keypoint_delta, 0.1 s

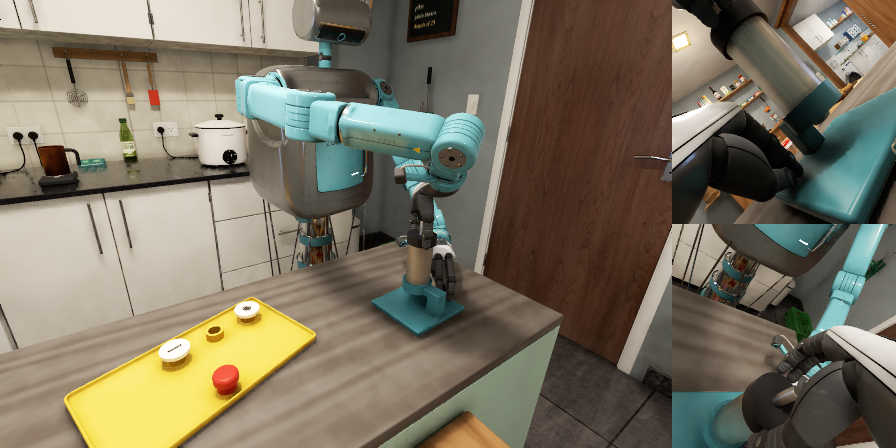R 176 263 626, 1 100 1, 4 -1 100, 67, tips 15 6 124, 24 88 125, 7 88 125. L 237 410 635, -2 78 -62, 2 62 78, 0, tips 13 -48 122, 22 -51 126, 4 -51 127. Base. Camera 437, 0 36 93, 100 -1 0

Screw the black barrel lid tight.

R501501499499499504498500495t500502500i500498500m500500500 L501506500501501502501501502t503501501i499507497m501505498 B500500500
